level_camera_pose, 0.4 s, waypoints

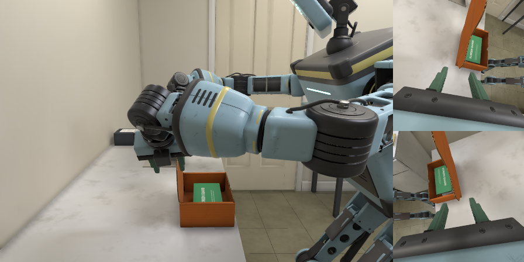R -65 243 1077, 6 77 -64, -100 8 1, 50. L -66 243 664, 7 76 64, 100 -9 0, 50. Base. Camera 1223, 0 23 97, 100 1 0
R484561519506577436400508501050 L483561416507576564600491500050 B500500500

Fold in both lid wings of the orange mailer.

R487569514497577436400498503027 L487568424501576565600500497027 B501500500
